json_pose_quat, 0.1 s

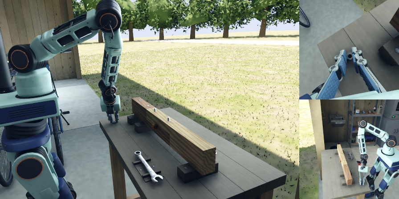R 394 141 26, 24 54 -81, 92 -40 0, 16. Base. Camera 25 -1009 492, 44 85 -29, 88 -48 -4
{"arm": {"position": [0.394, 0.141, 0.026], "rotation": [0.169, -0.796, -0.521, -0.259], "gripper": 0.016}, "base": [0.000, 0.000, 0.000]}

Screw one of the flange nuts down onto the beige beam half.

{"arm": {"position": [0.395, 0.140, 0.038], "rotation": [0.167, -0.794, -0.525, -0.255], "gripper": 0.000}}
